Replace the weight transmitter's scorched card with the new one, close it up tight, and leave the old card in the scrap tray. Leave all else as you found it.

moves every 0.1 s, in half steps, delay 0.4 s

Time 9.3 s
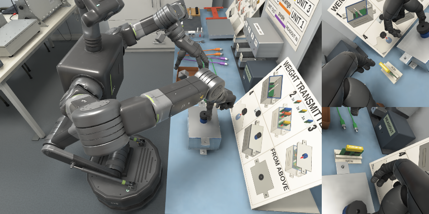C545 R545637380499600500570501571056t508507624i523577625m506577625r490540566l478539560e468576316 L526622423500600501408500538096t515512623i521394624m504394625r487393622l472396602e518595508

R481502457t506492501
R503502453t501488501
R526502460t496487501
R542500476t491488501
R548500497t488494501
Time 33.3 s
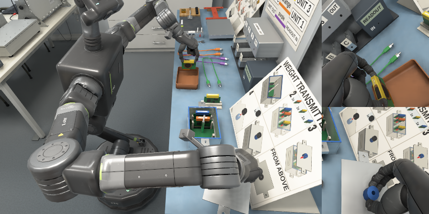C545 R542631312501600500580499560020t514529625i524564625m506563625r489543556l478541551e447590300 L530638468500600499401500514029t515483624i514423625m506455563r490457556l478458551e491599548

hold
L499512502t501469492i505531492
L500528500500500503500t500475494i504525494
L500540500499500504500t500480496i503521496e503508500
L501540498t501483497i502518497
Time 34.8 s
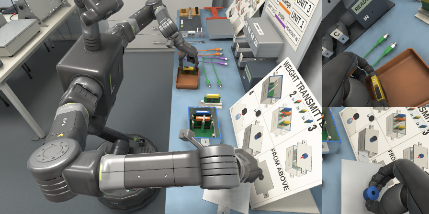C545 R542631312501600500580499560020t514529625i524564625m506563625r489543556l478541551e447590300 L530650468497600499401497515031t513484624i514422625m506455563r490457556l478458551e490604551

L494522481
L494520484e518500481
L495522487
L497520490
L498512496
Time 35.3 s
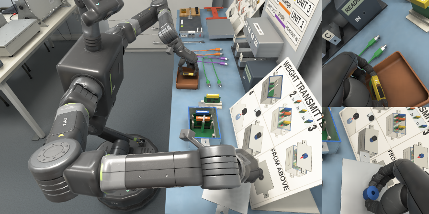C545 R542631312501600500580499560020t516529625i524564625m506562625r489543556l478541551e447590300 L529655461497600499401497515030t515484625i515422625m506455563r490457556l478458551e496605545

Lt500490499i501509499
Rt501519494
hold
hold
Lt501495499i501505499
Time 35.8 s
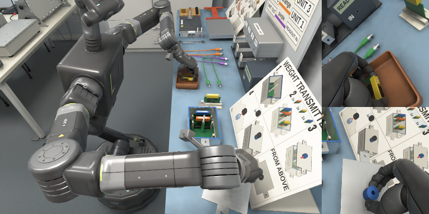C545 R542631312501600500580499560020t516529625i524564625m506562625r489543556l478541551e447590300 L528659458497600499401497515027t515482624i515424625m506455563r490457556l478458551e500606542

Lt500499500i500501500
Lt500501500i500499500
Lt500501500i500499500
Lt500501500i500499500
Lt500502500i500498500
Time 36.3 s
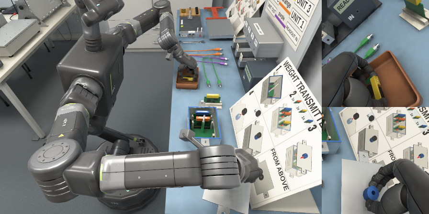C545 R542631312501600500580499560020t515529625i524564625m507563625r489543556l478541551e447590300 L528659458497600499401497515028t515482624i515424625m506455563r490457556l478458551e500606542

Lt500508500i500492500m500501504r500502504l501502502
Lt501510500i500491500m500500506l500501503
Lt501506500i500495500m500500506r500502507l501502506
Lm500500506r500500504
L499486502m500501505r500500504l500500503
L499462502l500500502
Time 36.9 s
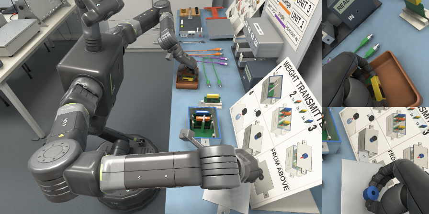C545 R542631312501600500580499560020t515529625i524564625m507563625r489543556l478541551e447590300 L528659458497600499401497515035t514487625i515418626m506456564r490457556l478459552e500606542

L501444496m500500502r500500502l500500502
L507438483r500500502
L516448463
L529460437501498498500r500501501e547466433
L538470419501496498500e557468413
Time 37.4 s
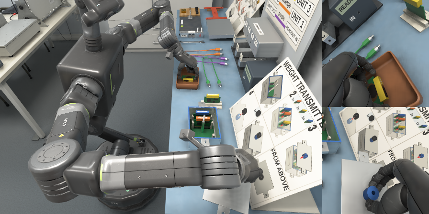C545 R542631312501600500580499560020t515529625i524564625m507563625r489543556l478541551e447590300 L529656458497600499401497514043t515493625i515413626m506457573r490459564l478460558e499605542

L544470406500496497500e555468401
L546472403e547474401
L546470403500498497500
L545472405500496497500
L543472408
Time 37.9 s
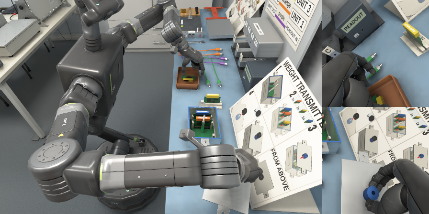C545 R542631312501600500580499560020t515529625i524564625m507563625r489543556l478541551e447590300 L534645447497600500401497513043t515493625i515413626m506456574r490460566l478461559e507597530

L538476422500498497500
L527482444501498496500
L516488467
L505492486
hold
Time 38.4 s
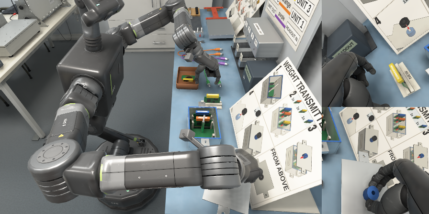C545 R542631312501600500580499560020t514529625i524564625m507563625r489543556l478541551e447590300 L546638422498600500401498511043t515493625i515413626m506456574r490460566l479461559e517592505

hold
hold
L501520506t500501500i500499500
L503540510497500500500e504518508
L501552508
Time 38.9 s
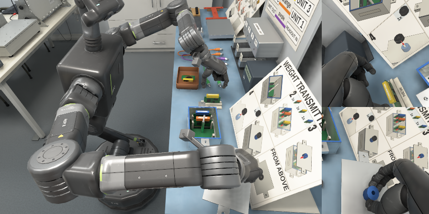C545 R542631312501600500580499560020t514529625i524564625m507563625r489543556l478541551e447590300 L550636413500600501400500510043t515493625i515413626m506456574r490460566l479461559e519591495

L500544507
L498542503
L499534502
L497520500
L498506503
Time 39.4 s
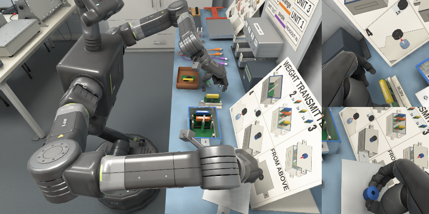C545 R542631312501600500580499560020t514529625i524564625m507563625r489543556l478541551e447590300 L551642414500600499400500510044t515494625i515413626m506456574r490460566l479461559e519593497

hold
hold
hold
Lt500497500i500504500
hold
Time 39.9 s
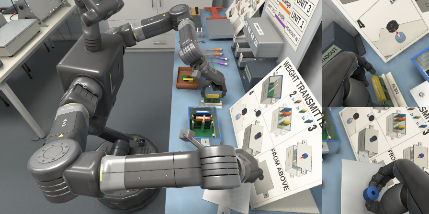C545 R542631312501600500580499560020t514529625i524564625m507563625r489543556l478541551e447590300 L551650414500600499400500510044t515494625i515413626m506456574r490460566l479461559e520598497

Lt500497500i500504500
Lt500497500i500499500
L498484503i500499500
L498458503t500497500
Rt503519493m499494498 L499426502t500497500e490458498
L499402502t500497500
L497388498t500497500
L493384493t500497500
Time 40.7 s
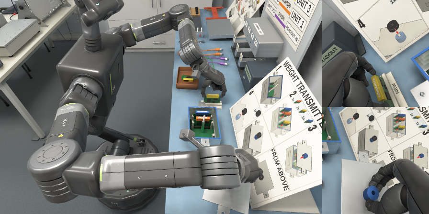C545 R542631312501600500580499560020t514529625i524564625m507563625r489543556l478541551e447590300 L551649414500600499400500510039t515490625i515415626m506456574r490460566l479461559e520597497

L486406468t500497500
L474442433t500497500
L465476404t500497500e491474398
L462494395501498498500t500497500
L460500394t500497500
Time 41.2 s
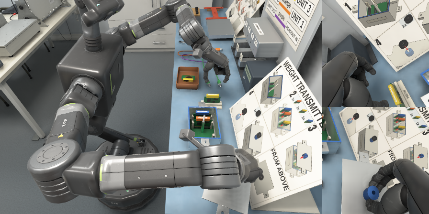C545 R542631312501600500580499560019t515529624i524565625m505562625r489543556l478541551e447590300 L551626413500600499400500510035t515486625i515415626m506456574r490460566l479461559e517586496

L460500394t500497500
Rt503518495i498486495 L460502396t500497500
L460506396498498499500t500496500e463504389
L466526410e466512403
L474554436t500496500e479524432
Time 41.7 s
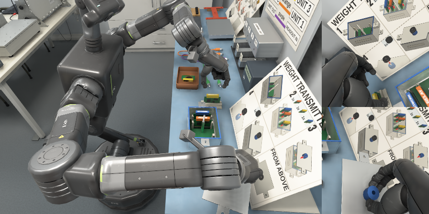C545 R542631312501600500580499560019t515529624i524565625m505562625r489543556l478541551e447590300 L543619391500600500400500509031t515481625i515415626m506456574r490460566l479461559e514580473

L485570465t500496500
L494562488t500496500
L497538500t500496500
L497516505t500496500
L498500503t500496500
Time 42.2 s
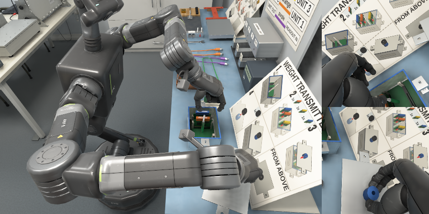C545 R542631312501600500580499560019t515529624i524564625m505562625r489543556l478541551e447590300 L535625367500600500400500508026t515477625i515415626m506456574r490460566l479461559e507583449

Lt499496500
Lt499496500
Lt500496500
Lt500496500
Lt500496500
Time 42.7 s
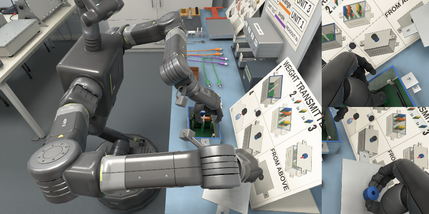C545 R542631312501600500580499560019t515529624i524564625m505562625r489543556l478541551e447590300 L534634365500600500400500508020t515470625i515415626m506456574r490460566l479461559e508587448

Lt500496500
Lt500496500
L497496505t500496500
Rt502519494m501496498 Lt500495500
Lt500496498i500505500
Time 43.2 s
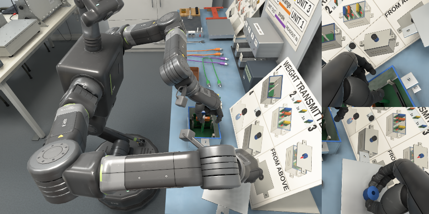C545 R542631312501600500580499560019t515529624i524564625m505562625r489543556l478541551e447590300 L534634365500600500400500508014t515464625i515415626m506456574r490460566l479461559e508587448

Lt501491496i501512499m500500498r500500498l500500498
Lt500499500i500503500m500500501r500500501l500501500
Li500504500m500500501r500500501
Li500504500m500500501r500500501
Li500505500
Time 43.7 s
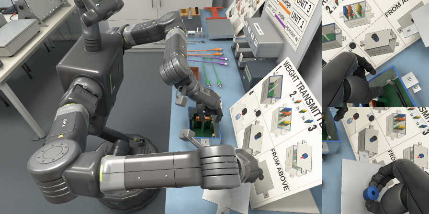C545 R542631312501600500580499560020t514529624i524564625m506562625r489543556l478541551e447590300 L534634365500600499400500508007t515458624i515416626m506456574r490460566l479461559e509587448

Li500505500
Li500505500
Li500505500
Li500505500
Li500505500
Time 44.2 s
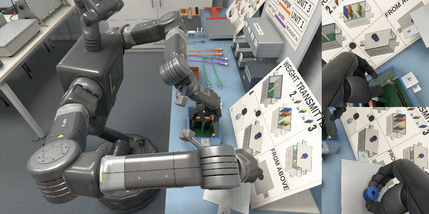C545 R542631312501600500580499560020t514529624i524564625m506563625r489543556l478541551e447590300 L534634365500600500400500508001t515457624i515426625m506457574r490460566l478462559e509587448

Li500505500
Li500505500
Li500505500
Li500505500
L498494503t500507500
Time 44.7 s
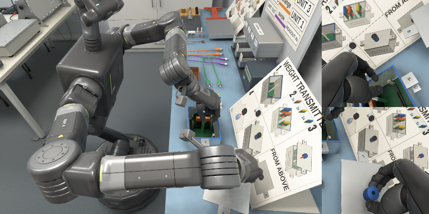C545 R542631312501600500580499560020t514529624i524564625m506563625r489543556l478541551e447590300 L534634365500600500400500508000t515457624i515433625m506457574r490460566l478462559e509587448

L500472507t500515500i499496500
L503448517t500519500i499489500
L514454549t500520500i500484500
L526482584t500519500i500483500e529488574
L536510609t500517500i500484500e537498600
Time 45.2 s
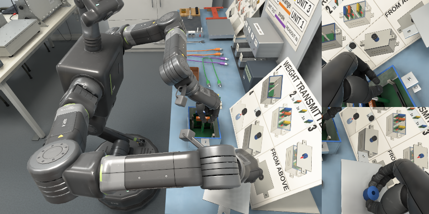C545 R542631312501600500580499560020t514529624i524564625m506563625r489543556l478541551e447590300 L534634365500600500400500508000t515458624i516440626m506457574r490460566l478462559e509587448

L537524614499502502500
L535530613
L534530612502502501500
L533530609e514518602
L532530603e508520593
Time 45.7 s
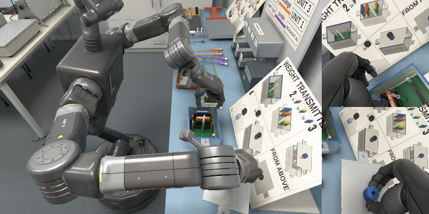C545 R542631312501600500580499560020t514529624i524564625m506563625r489543556l478541551e447590300 L539628379501600499400501508034t515487625i515419626m506456574r490460566l478462559e513583462

L526524584500502500500e501514579
L518516561e499512558
Rt504519494m499494498 L509506533e499506526
Le502508504
hold
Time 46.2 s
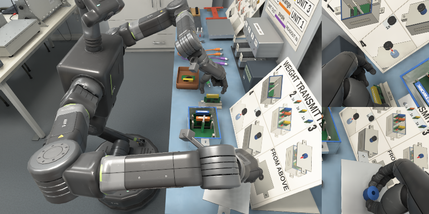C545 R542631312501600500580499560020t514529624i524564625m506563625r489543556l478541551e447590300 L548636406500600499400500509042t515493625i515414626m506456574r490460566l478462559e518588489

hold
hold
L497514505
L498530506
L499540504
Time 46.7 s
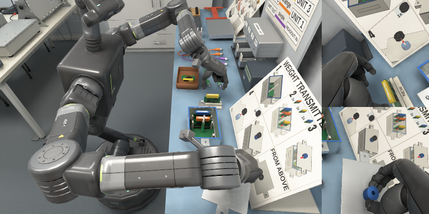C545 R542631312501600500580499560019t515529624i524564625m505562625r489543556l478541551e447590300 L551638414500600499401500510042t515493625i515414626m506456574r490460566l478462559e518590497

L499536502
L497532500
L496526502
L498516503
hold
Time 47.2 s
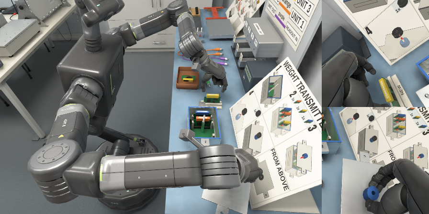C545 R542631312501600500580499560019t515529624i524564625m505562625r489543556l478541551e447590300 L551643415500600500401500510042t515493625i515414626m506456574r490460566l478462559e519593497

hold
Rt502519494m501496498
hold
Lt500495500i500504500
hold
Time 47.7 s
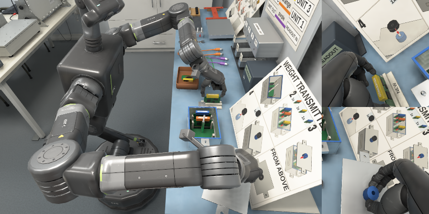C545 R542631312501600500580499560019t515529624i524564625m505562625r489543556l478541551e447590300 L551649415500600500401500510042t515493625i515414626m506456574r490460566l478462559e520596497

hold
Lt500497500i500504500
Lt500497500i500504500
Lt500497500i500505500
Lt500497500i500505500
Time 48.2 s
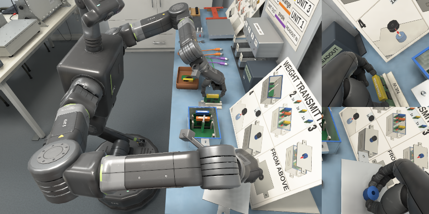C545 R542631312501600500580499560020t514529624i524564625m506562625r489543556l478541551e447590300 L551649415500600499401500510037t515489625i515417626m506456574r490460566l478462559e520596497

hold
Lt501490499i501510499m500500497r500500498l501499498
Lt502483497i502516497r500500497
Lt502482497i502517497m500500497r500500497l501499497
Lt501483497m500500497r500500497
Lm500500497r500500497l500500498
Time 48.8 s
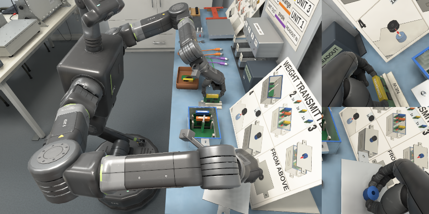C545 R542631312501600500580499560020t514529624i524564625m506562625r489543556l478541551e447590300 L551649415500600499401500510033t515487625i515421626m506456574r490460566l478462559e520596497

Lm500500497r500500497l500500498
Lm500500497r500500497l500500498
Lt501482497i502519496m500500497r500500497l500499498
L499494502t501481497i502520496m500500497r500499497l500499498
L499490502t501480497i502521496m500500497l500499498
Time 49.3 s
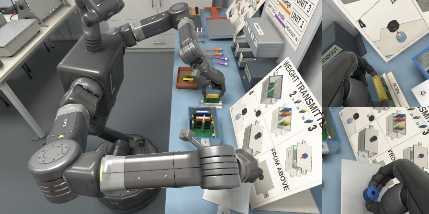C545 R542631312501600500580499560020t514529624i524564625m506562625r489543556l478541551e447590300 L551649415500600499401500510032t515486624i515421626m506456569r490460562l479460556e520596497

L498484503m500499498
L498476503m500499498r500499499l500499499
L498456503e492472497
L499432502
L497406500r499499499
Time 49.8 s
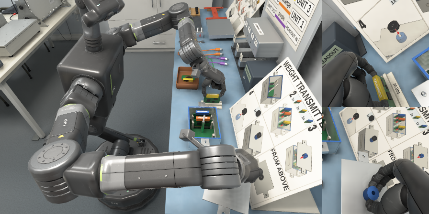C545 R542631312501600500580499560020t514529624i524564625m506562625r489543556l478541551e447590300 L551649414500600499401500510032t515486624i516421626m506456565r490459558l478459552e520596497

L495394497
L486398471
L477416439e486452429
L466442410
L463460396501498498500
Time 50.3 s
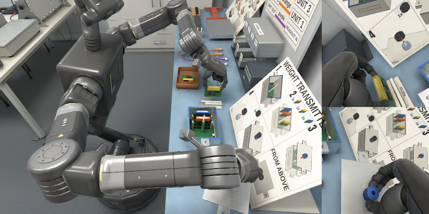C545 R542631312501600500580499560020t514529624i524564625m506562625r489543556l478541551e447590300 L551636414500600499401500510033t515486624i516422626m506455563r490458556l478458551e518589497

L459468391
L460470394500498500500e470482386
L460470394e461484382
L462476395498498499500e455492383
L465506407498498499500e463510400
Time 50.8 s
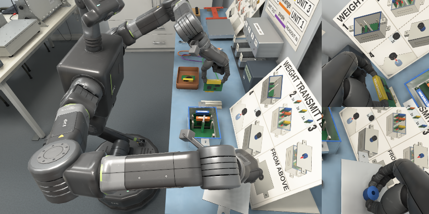C545 R542631312501600500580499560020t514529624i524564625m506562625r489543556l478541551e447590300 L545618398500600500400500510033t515486624i516422626m506455563r490458556l478458551e514579480

L471542426
L483578459
L494592488
Rt504518494m500495498 L499582504
L499558504
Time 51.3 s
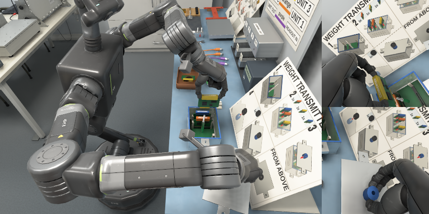C545 R542631312501600500580499560020t514529624i524564625m506562625r489543556l478541551e447590300 L536613371500600500400500508032t515486624i516422626m506455563r490458556l478458551e505577452

L496528502
L494508501
hold
hold
hold
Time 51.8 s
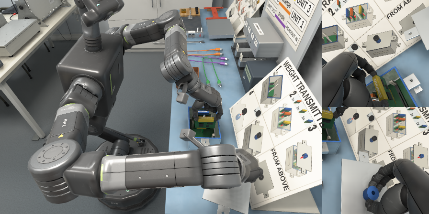C545 R542631312501600500580499560020t515529624i524564625m506562625r489543556l478541551e447590300 L535632366500600500400500508032t515486624i516422626m506455563r490458556l478458551e508586448

hold
L498498503
L498502503e496498492
L499508502503500500500
L499510502
Rt502518494 L497508500503500500500
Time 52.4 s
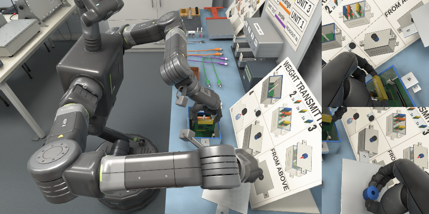C545 R542631312501600500580499560020t515529624i524564625m506562625r489543556l478541551e447590300 L534634365500600500400500508032t515486624i516422626m506455563r490458556l478458551e508587448

L498508503
L498510503
L498510503
L498510503
L499510502
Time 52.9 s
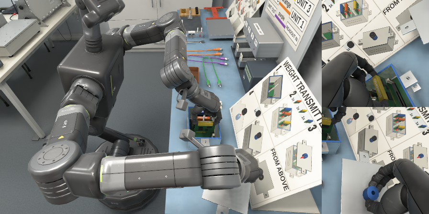C545 R542631312501600500580499560020t515529624i524564625m506562625r489543556l478541551e447590300 L534636365500600502400500508032t515486624i516422626m506455563r490458556l478458551e508587447

L499510502502500501500e501518491
L496510502e503522495
L498510503500500500500e503518495
L498508503e503516492
L498510503
